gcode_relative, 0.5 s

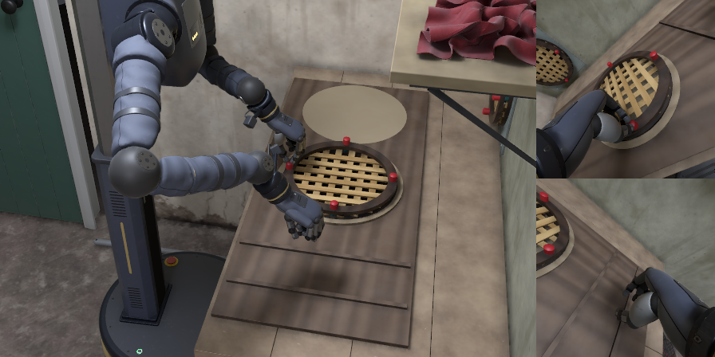R 431 -317 125, 0 0 -100, 100 -5 0, 14, tips 15 26 124, 15 67 126, 6 43 74, -10 40 66, -21 39 60. L 351 24 76, 0 0 -100, -100 5 0, 0, tips 15 -38 124, 16 -55 125, 6 -44 74, -10 -40 66, -22 -39 59. Base. Camera 541 -1525 1285, -12 76 -63, 99 15 -1

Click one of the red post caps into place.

T1 G91 G1 X0.0 Y0.0 Z0.0 A0.0 B0.0 C0.0 S14.1
T2 G91 G1 X-0.3 Y-0.1 Z-15.7 A-0.2 B-0.1 C-0.2 S0.5
